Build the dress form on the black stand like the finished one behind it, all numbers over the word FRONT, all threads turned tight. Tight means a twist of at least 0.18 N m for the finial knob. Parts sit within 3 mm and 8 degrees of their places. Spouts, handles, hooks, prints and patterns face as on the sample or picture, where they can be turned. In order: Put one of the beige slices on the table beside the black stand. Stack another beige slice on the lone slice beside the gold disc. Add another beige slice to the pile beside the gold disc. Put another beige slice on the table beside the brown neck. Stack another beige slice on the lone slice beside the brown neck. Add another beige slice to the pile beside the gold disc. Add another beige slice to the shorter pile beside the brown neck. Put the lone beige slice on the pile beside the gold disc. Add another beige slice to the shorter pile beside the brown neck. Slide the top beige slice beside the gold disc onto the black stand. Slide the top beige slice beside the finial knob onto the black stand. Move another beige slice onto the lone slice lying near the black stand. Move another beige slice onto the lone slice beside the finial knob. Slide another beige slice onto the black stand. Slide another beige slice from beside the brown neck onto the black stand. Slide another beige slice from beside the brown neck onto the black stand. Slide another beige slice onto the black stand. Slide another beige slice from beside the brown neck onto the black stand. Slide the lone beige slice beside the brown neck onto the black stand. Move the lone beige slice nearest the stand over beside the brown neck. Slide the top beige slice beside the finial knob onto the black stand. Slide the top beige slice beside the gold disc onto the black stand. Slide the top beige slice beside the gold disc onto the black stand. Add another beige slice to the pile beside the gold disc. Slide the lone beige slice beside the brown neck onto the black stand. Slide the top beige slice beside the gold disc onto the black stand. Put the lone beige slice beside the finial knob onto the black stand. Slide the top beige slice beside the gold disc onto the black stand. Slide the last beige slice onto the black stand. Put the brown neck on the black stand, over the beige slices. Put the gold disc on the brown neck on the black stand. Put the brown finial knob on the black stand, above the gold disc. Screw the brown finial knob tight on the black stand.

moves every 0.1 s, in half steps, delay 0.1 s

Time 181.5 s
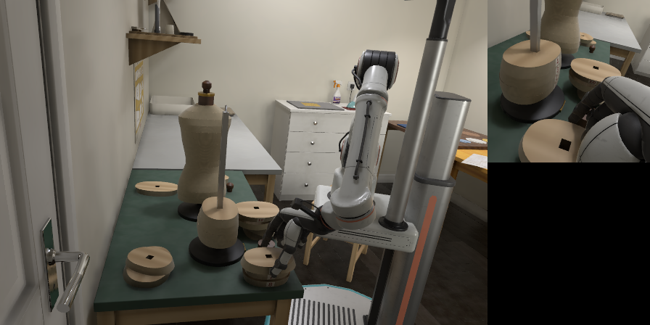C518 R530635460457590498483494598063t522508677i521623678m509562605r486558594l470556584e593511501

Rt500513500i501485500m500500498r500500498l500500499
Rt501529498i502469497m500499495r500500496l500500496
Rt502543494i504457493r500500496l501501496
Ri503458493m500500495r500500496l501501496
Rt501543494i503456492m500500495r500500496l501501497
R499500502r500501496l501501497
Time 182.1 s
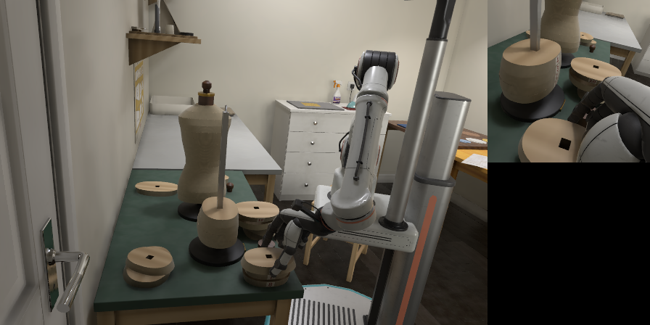C518 R530635460457590498483494598059t522511677i522621678m509561600r486557589l470557580e593511501

Rm500500496r500501496l500501497
Rm500500496r500501496l500501497
hold
Rm500500496r500501496l500501497
R499498502
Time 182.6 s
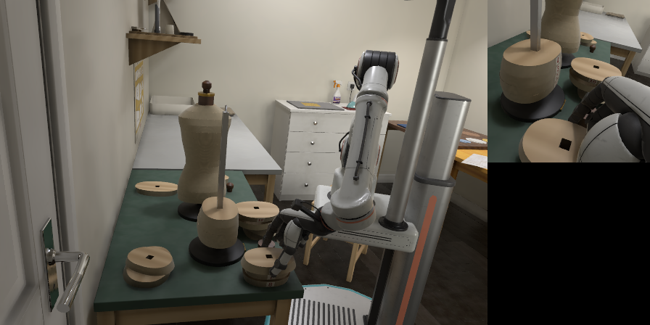C518 R530635460457590498483494598059t522511677i521621678m509562593r486558583l469558575e593511501

R499482502m500501497r500501497l500501498
R495460502499498497500m500502498r499502498
R475430499499490491500
R455410496499482487500
R448400498497476484500
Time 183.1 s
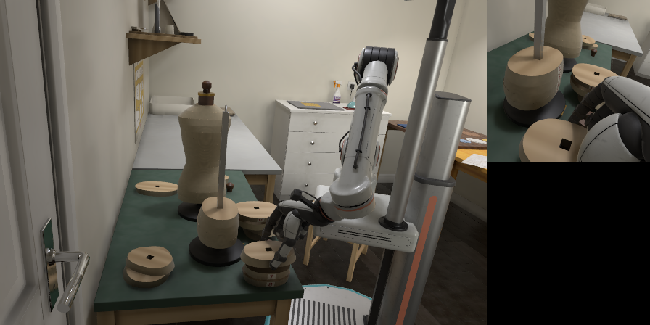C518 R529630460459591497481495598060t521511677i520621678m509563589r486560580l469560573e594507506

R452400503497470486500
R464396512495464490500
R480396518496462494500
R490398522496462499500
R492400522496464500500
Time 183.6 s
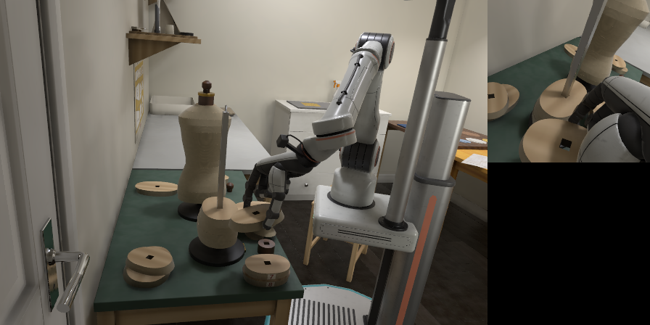C518 R518600460475595483452503587060t521511677i520621678m509564589r485560580l469560573e598498528

R489400524496464500500
R487402523497462501500
R488404526497462503500
R490402526497464503500
R492402527497464503500
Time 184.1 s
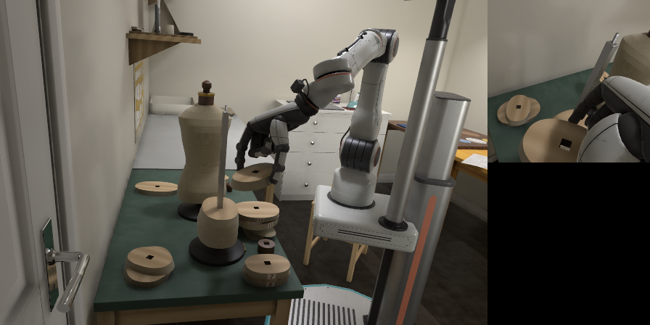C518 R516574465484595472424506565060t521511677i520621678m509564589r485560580l469560573e610494550

R493404525496462505500
R493402525496462505500
R494404528496464505500
R491408531495464507500
R485412535495464509500
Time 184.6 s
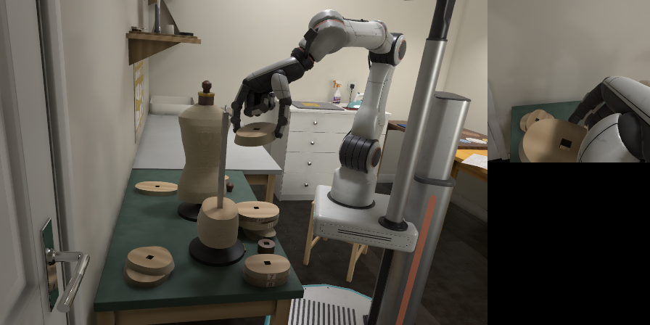C518 R514548471492593465406505534060t521511677i520621678m509564589r485560580l469560573e622496563

R475422540495462509500
R464436546495462507500
R447456551495464509500
R434474552495466509500
R438500545495474507500
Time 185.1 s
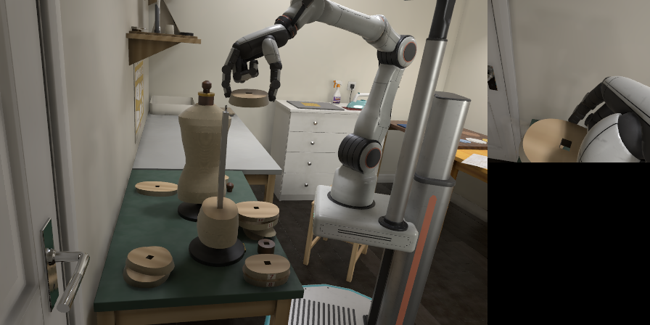C518 R506529482500591459400500499060t521511677i520620678m509564589r485560580l469560573e628497559

R451520535497482507500
R475528521498490506500
R493524508
R501514503
R504506501
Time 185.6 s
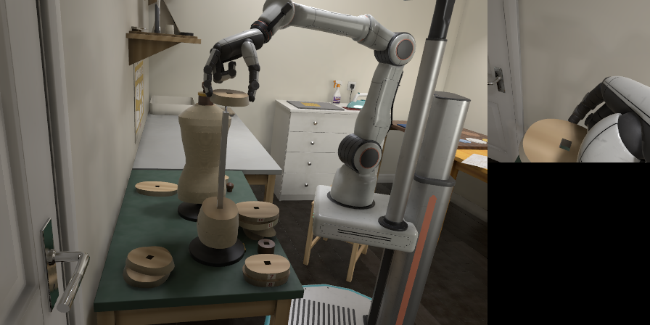C518 R495533489503590457402495483060t521511677i520620678m509564589r485560580l469560573e623496554

hold
hold
R494500498
R490502498498500499500
R492510499
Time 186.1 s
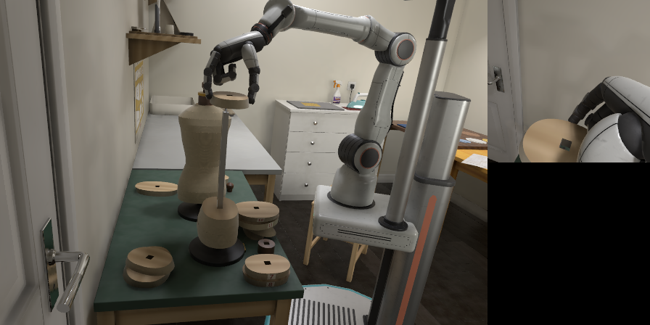C518 R495534489502590457401495484060t521511677i520620678m509564589r485560580l469560573e623496554

R497518501
R500520500
R501518503
R501516503t501543493i505456492
R501516503
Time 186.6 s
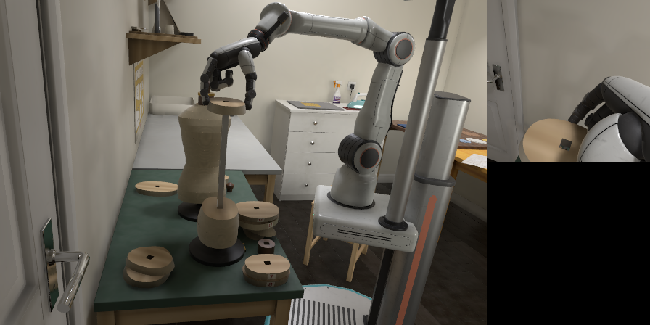C518 R493538488503590457401495484060t521511677i520620678m509564589r485560580l469560573e623495553

R501526503
R502542501
R501566503
R501590503
R501602503
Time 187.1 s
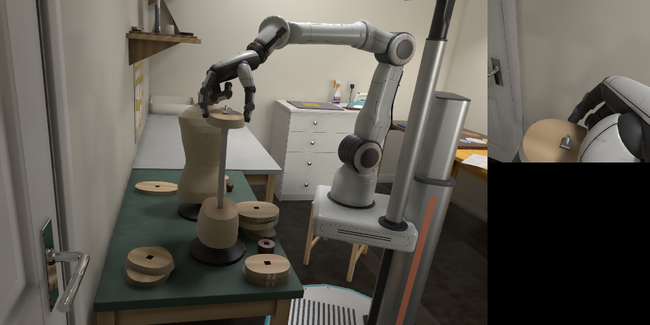C518 R493549488503590457401495484060t520511677i521621678m509564589r485560580l469560573e623495553

R502600501
R501598503
R501600503
R501600503
R502598501
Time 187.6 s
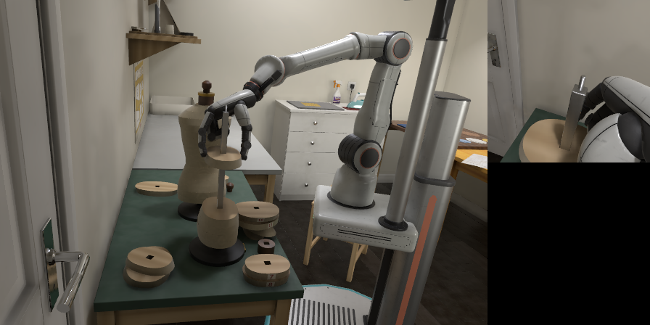C518 R493573488503590457401495484060t520511677i521621678m509564589r485560580l469560573e619495552

R503600503t504543494
R503598503
R501584503
R501566503
R502544501
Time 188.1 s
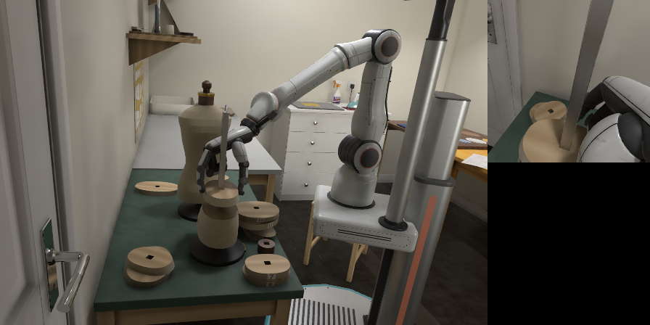C518 R494602488503590457401495484060t520511677i521620678m509564589r485560580l469560573e609494550

R502524501
R502512501
R501506503
hold
hold
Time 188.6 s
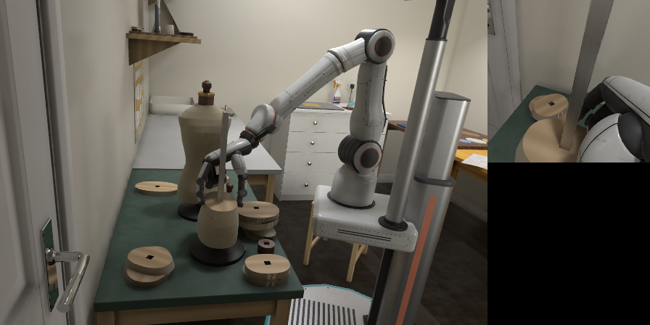C518 R494610488503590457401495484060t521510677i521620678m509564589r485560580l469560573e604495548

hold
Rt502522499i502477499
R502498501498500499500t500501500i500500501
R502498501496500500500t500499500i500501500
R501498503496500500500t500498500i500501500
Rt500498500i500501500
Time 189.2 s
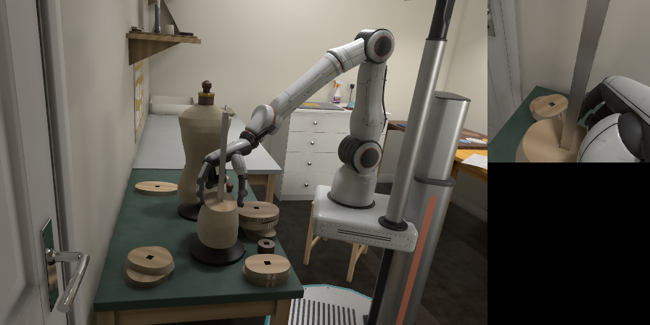C518 R494610488503589455401495484064t521508677i521623678m509564589r485560580l469560573e604495548

R499494502498500499500t500498500i500502500
R500476506t500493500i500508500m500499506r500500504l501497503
R496456511498498499500t500491500i500510500m500499508r500498505l500498504
R478444513503488499500m500499508r500497510l501497508
R456442516509476499500t500497500m500500509l500499505
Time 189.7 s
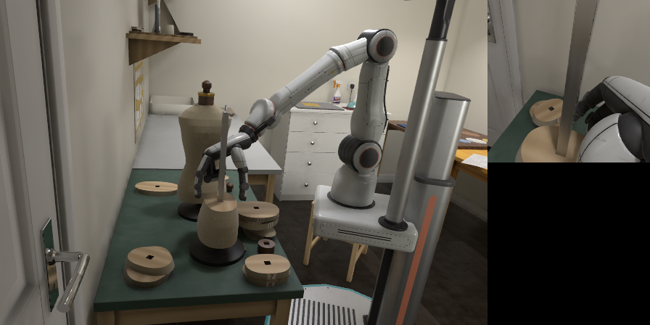C518 R493605489503589454401495484074t521502677i521631678m509563594r486560583l469557575e606494549

R439452514513470499500m500500508r500500505
R435464508514468497500m500500506r500500503l501500502
R436468493515466495500r500500503l501500502
R437470479513466494500r500500503l501500502
R438482466507466494500m500500501r500500502l501500502
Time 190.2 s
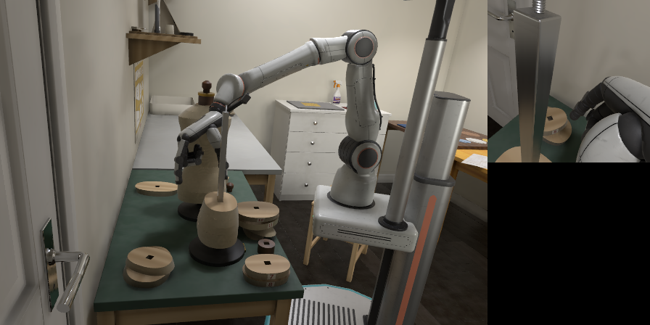C518 R479593491517593467409501458078t521499677i521634678m509562605r486557592l469556582e591497547

R438500455500468494500l501500502
R439528452492470493500
R444552449488470491500l500499501
R451570448488474493500
R459578444486478497500
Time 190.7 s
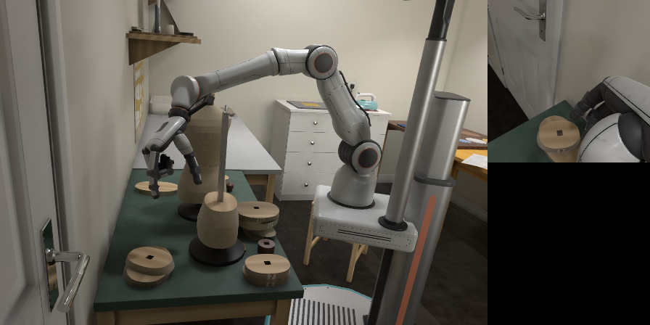C518 R462599479535590475429508430078t521499677i521634678m509562605r486557594l470556584e561510541

R465580444485480499500
R467582445487480500500
R468582448487482500500
R469580450487484500500
R476572461489488500500
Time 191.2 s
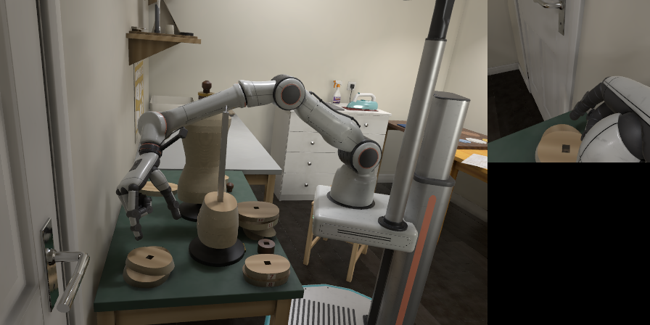C518 R452621464543587475445503416078t521499677i521634678m509562605r486557594l469555584e538534534

R486560474493492502500
R492542486495496502500
R498526495
R500512500
hold
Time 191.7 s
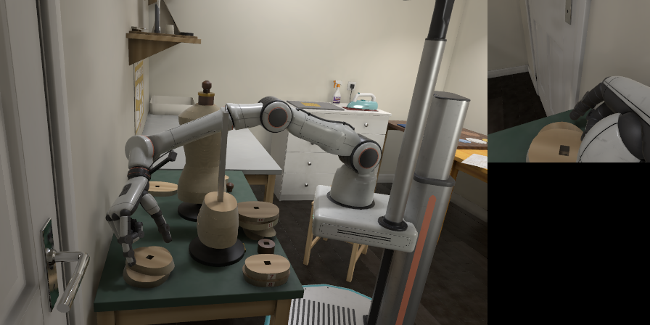C518 R449635459545585474451499413078t521499677i521634678m509562606r486557594l469555584e529552530

hold
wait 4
R502496501
hold
hold
hold
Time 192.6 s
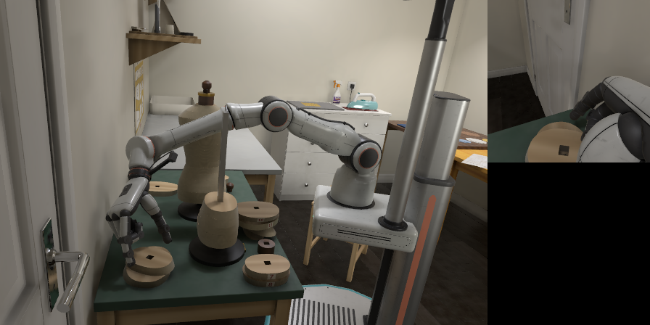C518 R449634459544586474450499413078t521499677i521634678m509562606r486557594l469555584e529551530

R503510499t500504500i500496500
R503522499t500510500i500491500
R503526499t500511500i500489500
R502520501500500500500t500510500i500490500
R503516503t500510500i500489500
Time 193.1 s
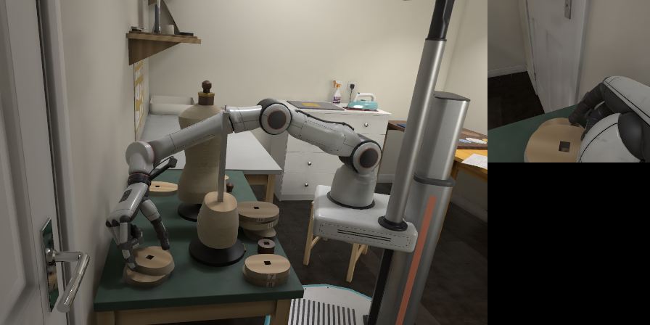C518 R449639458545586474450499413063t521508677i521624678m509562606r486557594l469555584e529553530

R503510503t500510500i500489500
Rt500498500i500501500
R502500501t500513499i501487499m500500498r500500498l501501498
Rt501529497i503471497m500499495r500500496l501501496
Rt502542494i504459493r500500496
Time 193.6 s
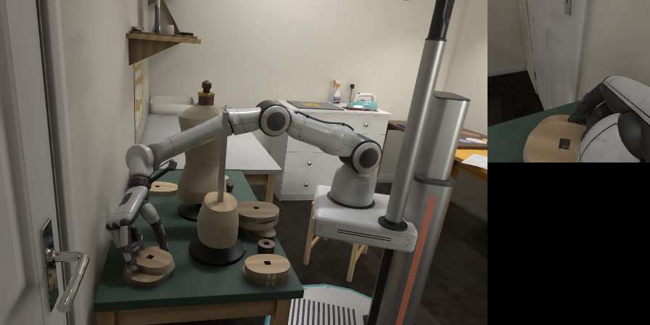C518 R449641458545585474450499413057t522512677i521619678m509562605r486557593l470555584e528555530

Rm500500495r500500496l501501496
Rt501544492i503458491m500500495r500500496l501501497
Rr500501496l501501497
Rm500500496r500501496l500501497
Rt502544492m500500496r500501496l500501497
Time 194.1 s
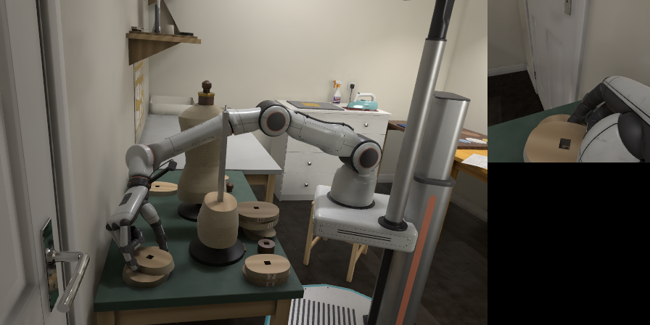C518 R449641458545585474450499413054t522514677i521617678m509562597r486558586l470557577e528555530

hold
Ri505457492m500500496r500501496l500501497
R504496501
R504480501m500501497r500501497l500501498
R503458503m500502498r499502498
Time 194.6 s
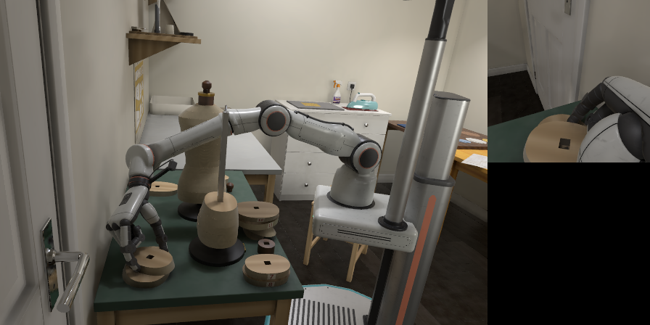C518 R449641458545585474450500413054t522514677i522617678m509562591r486559581l469559573e528555530

R506426507500506500500
R513404511503512499500
R519390513503518499500
R524392515503520499500
R525394518503522499500
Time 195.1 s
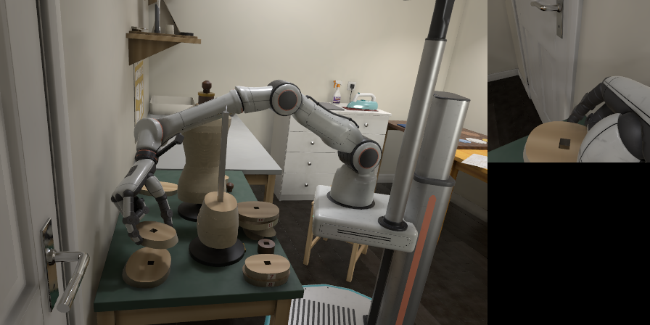C518 R452619460542585470441501419055t521514677i522617678m509564589r485560580l469559573e535538532

R523394517503522497500
R525396518503522497500
R528396517503522499500
R530394517503522499500
R530394517503522499500
